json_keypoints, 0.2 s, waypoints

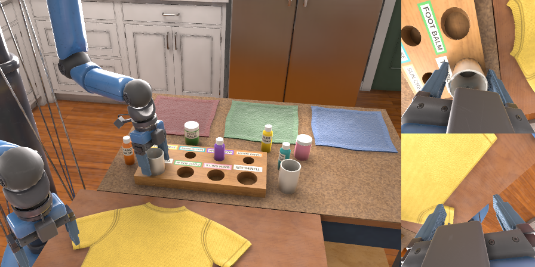R 533 -123 908, 0 0 -100, 0 -100 0, 94. L 395 244 857, 17 4 -98, 26 -97 0, 74. Base. Camera 1111 -221 1541, -61 55 -57, 67 74 -1
{"right": {"points": [533.2, -123.2, 1027.6, 533.2, -66.2, 907.6, 533.2, -180.2, 907.7]}, "left": {"points": [374.4, 239.1, 975.2, 407.0, 198.4, 857.3, 382.7, 289.5, 856.9]}, "base": [0.0, 0.0, 0.000]}

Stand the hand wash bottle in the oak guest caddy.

{"left": {"points": [374.6, 239.1, 991.0, 407.2, 198.4, 873.0, 382.9, 289.5, 872.6]}, "base": [0.1, 0.1, -0.001]}
